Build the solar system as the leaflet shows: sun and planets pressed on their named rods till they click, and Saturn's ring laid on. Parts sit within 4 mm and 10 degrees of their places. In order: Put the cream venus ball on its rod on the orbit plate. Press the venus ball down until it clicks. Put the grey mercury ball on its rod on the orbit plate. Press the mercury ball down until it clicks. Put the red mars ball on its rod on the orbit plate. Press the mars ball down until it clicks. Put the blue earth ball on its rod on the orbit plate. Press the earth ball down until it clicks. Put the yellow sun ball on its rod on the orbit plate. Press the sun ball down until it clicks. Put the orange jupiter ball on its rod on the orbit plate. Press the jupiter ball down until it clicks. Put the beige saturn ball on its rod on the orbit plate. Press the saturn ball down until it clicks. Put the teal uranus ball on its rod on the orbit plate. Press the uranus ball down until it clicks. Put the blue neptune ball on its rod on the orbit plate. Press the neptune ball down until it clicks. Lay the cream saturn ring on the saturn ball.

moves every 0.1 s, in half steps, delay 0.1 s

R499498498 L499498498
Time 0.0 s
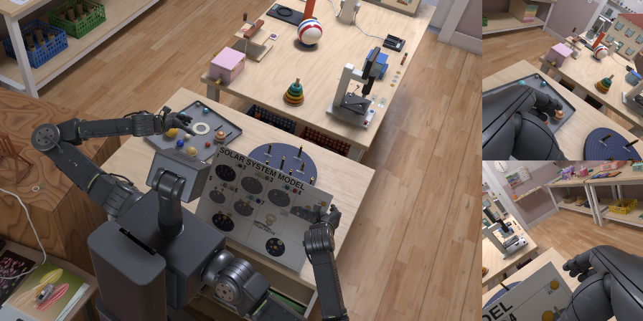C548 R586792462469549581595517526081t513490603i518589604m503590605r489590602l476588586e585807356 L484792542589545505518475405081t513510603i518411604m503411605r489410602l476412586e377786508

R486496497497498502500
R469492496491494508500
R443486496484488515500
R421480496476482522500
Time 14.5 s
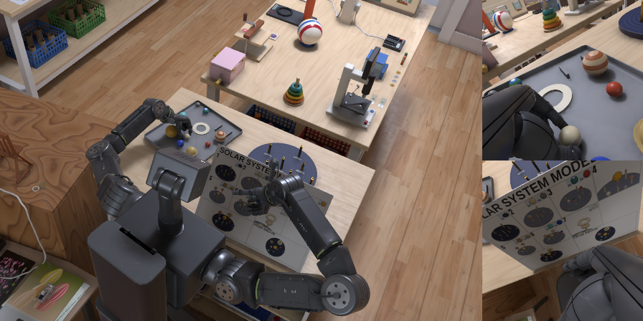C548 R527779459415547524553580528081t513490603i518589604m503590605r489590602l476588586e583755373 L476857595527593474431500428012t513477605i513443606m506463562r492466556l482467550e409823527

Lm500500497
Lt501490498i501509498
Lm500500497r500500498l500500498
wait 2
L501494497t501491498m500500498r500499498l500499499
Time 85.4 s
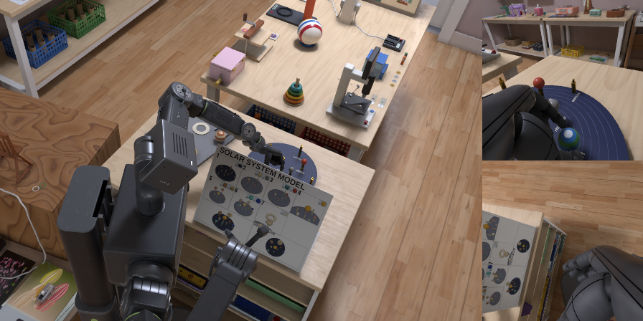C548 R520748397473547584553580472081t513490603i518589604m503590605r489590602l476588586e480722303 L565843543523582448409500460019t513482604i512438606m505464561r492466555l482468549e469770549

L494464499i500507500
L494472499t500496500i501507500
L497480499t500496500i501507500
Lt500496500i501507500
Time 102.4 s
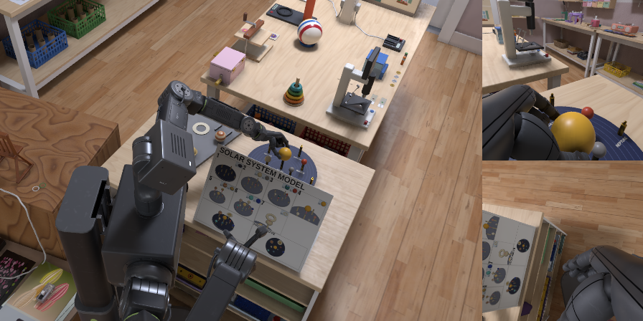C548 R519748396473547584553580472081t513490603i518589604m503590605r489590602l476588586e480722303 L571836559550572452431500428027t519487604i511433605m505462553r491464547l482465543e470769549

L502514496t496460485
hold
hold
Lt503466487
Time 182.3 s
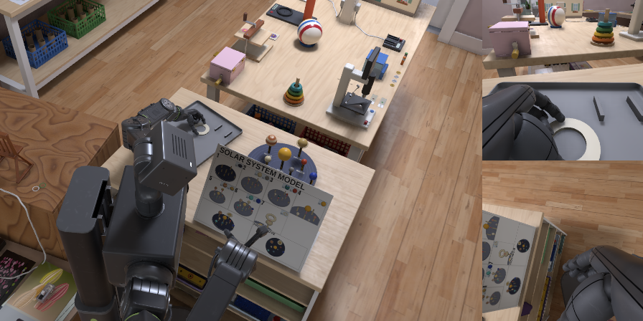C548 R519748397473547584553580472081t513490603i518589604m503590605r489590602l476588586e480723303 L490858610560577477464500407042t513501604i513430605m506463563r492466555l482467550e438796533

Lt500490501i500508500m500500498r500500498l500500499
Li500509500m500500497l500500498
Lt499492500i500509499r500500498
Lt499491500i500510499m500500497r500500498l500500498
Lt499490500i500511499r500500498l501500498
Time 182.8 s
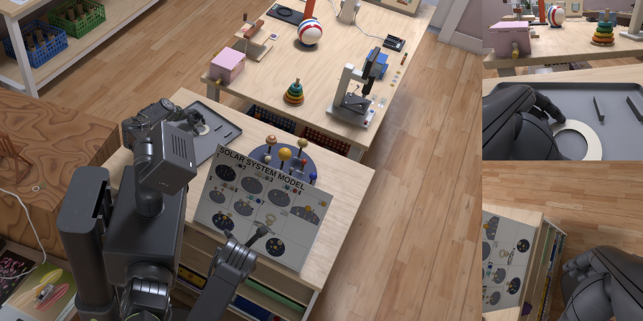C548 R519748397473547584553580472081t513490603i518589604m503590605r489590602l476588586e480723303 L490858610560577477464500407036t514496605i513432605m506463558r492467552l482467546e438796533

Lt499488500i500512499m500500497r500499498
Lt499487499i500514498l500499498
L499500498t499486499i500515498m500500498r500499498
L500498500t500484499i501516497m500500498
L500492500t500483499i501517497r500499498l500500499
L500488500t500481499i501519497
L499480498
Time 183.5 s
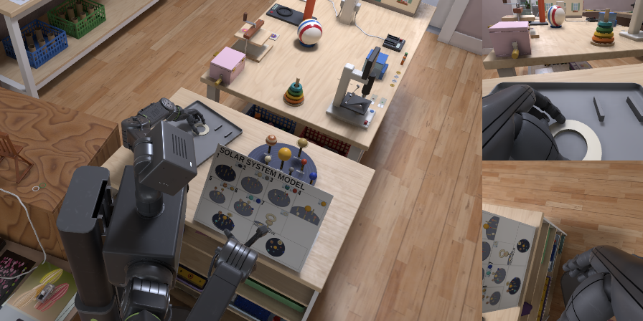C548 R520748397473547584553580472081t513490603i518589604m503590605r489590602l476588586e480723303 L490857610560577477464500407036t514496605i513432605m506463555r492465549l482466544e438795533

L499474498t500479498i502521496m500499498r499499498l500499499
L501452497
L502420499
L510386501
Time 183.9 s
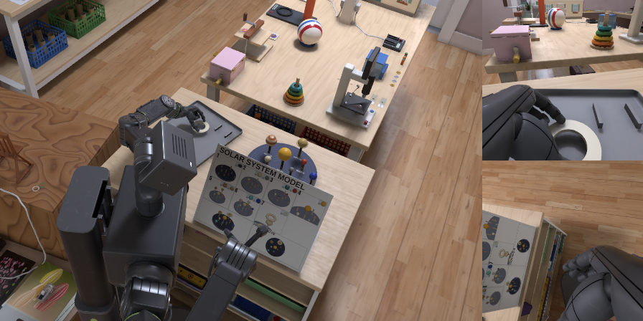C548 R520748397473547584553580472081t513490603i518589604m503590605r489590602l476588586e480723303 L490851610560577477464500407037t513496605i513432605m506462553r491464547l481465543e434791533

L518364503
L535356506
L554358511e500398522
L577370517e525406532
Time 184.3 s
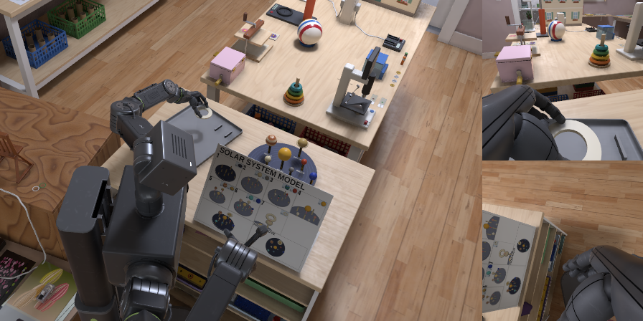C548 R519748397473547584553580472081t513490603i518589604m503590605r489590602l476588586e480723303 L494829611560577477464500407037t513496605i513432605m506462553r491464547l481465543e430776535

L598386523e550420542
L618408529e571444545
L630430533
L639452532
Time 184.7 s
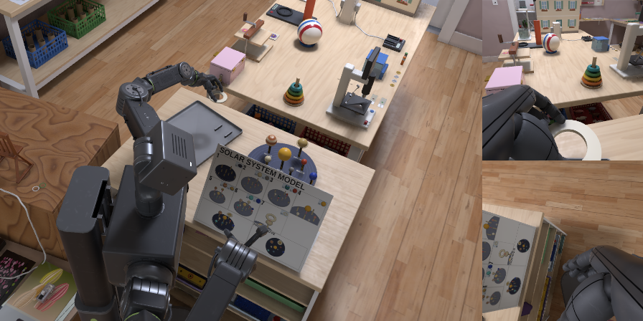C548 R519748397473547584553580472081t513490603i518589604m503590605r489590602l476588586e480723303 L512813616560577477464500407037t513496605i513432605m506462553r491464547l481465543e440765542

L647466530
L650476520
L654482506
L651490487
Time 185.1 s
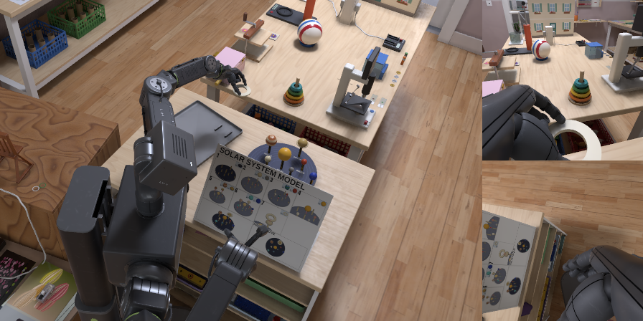C548 R520748397473547584553580472081t513490603i518589604m503590605r489590602l476588586e480723303 L535808620560577476463499407037t513496605i513432605m506462553r491464547l481465543e458763548

L648494468
L641500446
L633504429
L624508412
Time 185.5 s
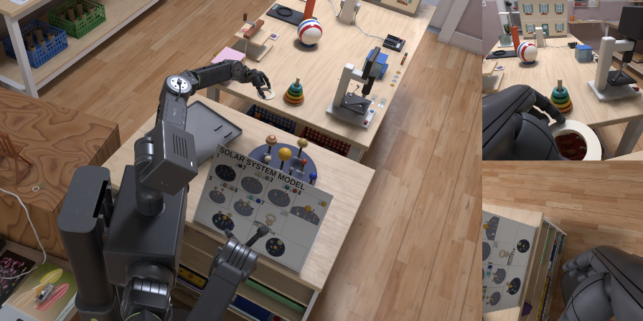C548 R520748397473547584553580472081t513490603i518589604m503590605r489590602l476588586e480723303 L559808613559577477464500407037t513496605i513432605m506462553r491464547l481465543e472763549

L613510397
L604516388
L599520384
L593530386499500498500
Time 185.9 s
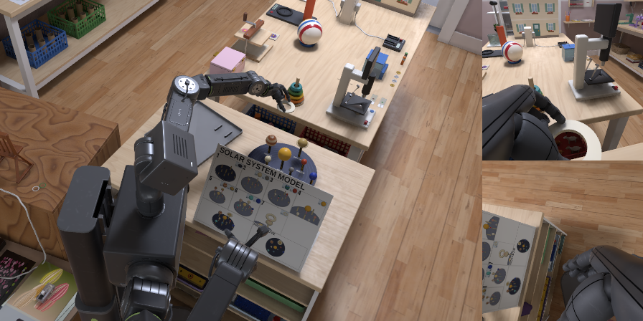C548 R520748397473547584553580472081t513490603i518589604m503590605r489590602l476588586e480723303 L577811597559577477464500407037t513496605i513432605m506462553r491464547l481465543e477763549

L588540392
L574550408
L556560428
L535560454
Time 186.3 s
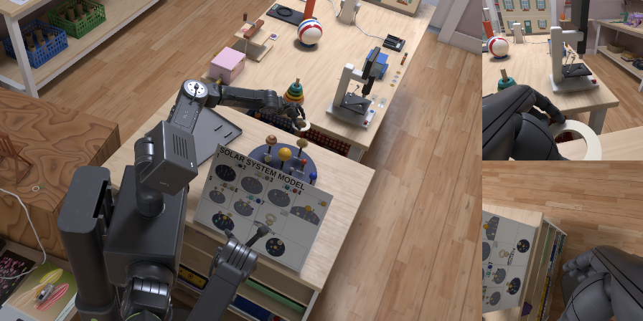C548 R520748397473547584553580472081t513490603i518589604m503590605r489590602l476588586e480723303 L590819581560577477464500407037t513496605i513432605m506462553r491464547l481465543e485767548

L517554475
L504540488
hold
L498508497
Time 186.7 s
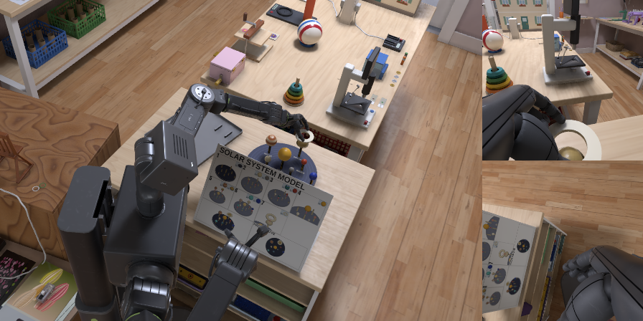C548 R520748397473547584553580472081t513490603i518589604m503590605r489590602l476588586e479723303 L592827578560577476464500407037t513496605i513432605m506462553r491464547l481465543e488769548

hold
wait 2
L496504498
L495512496
L494520494
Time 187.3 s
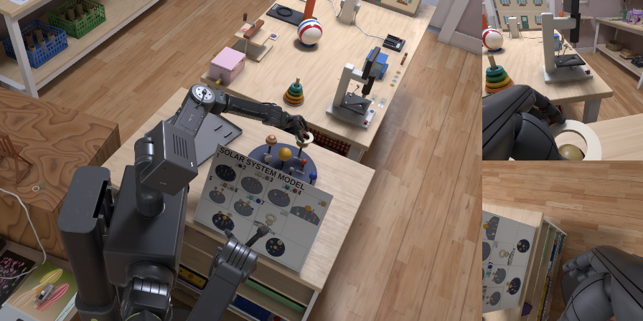C548 R520748397473547584553580472081t513490603i518589604m503590605r489590602l476588586e479723303 L592827578560577477464500407037t513496605i513432605m506462553r491464547l481465543e488769548

L495526496
L496528498
L496528498
L497522499
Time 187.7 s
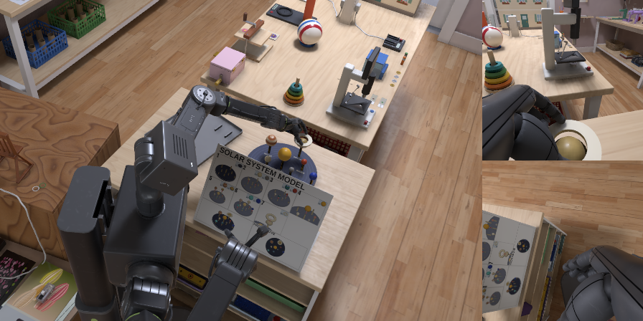C548 R520748397473547584553580472081t513490603i518589604m503590605r489590602l476588586e479723303 L592832578560576476464500407037t513496605i513432605m506462553r491464547l481465543e490771547

L497516499
hold
hold
hold
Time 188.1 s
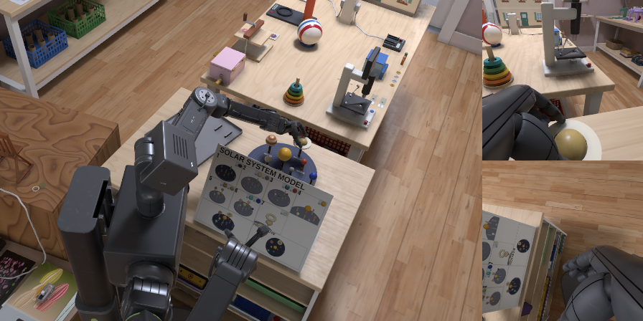C548 R520748397473547584553580472081t513490603i518589604m503590605r489590602l476588586e479723303 L592834578560576476464500407037t513496605i513432605m506462553r491464547l481465543e490772547

L498500497t500480499i501520497
Lt500486500i501513499m500501502r500500501l500501501
Lt500498501i500498501m500500505r501503503l501503503
L499498498t499507500i500488500m499501508r501502507l501503504
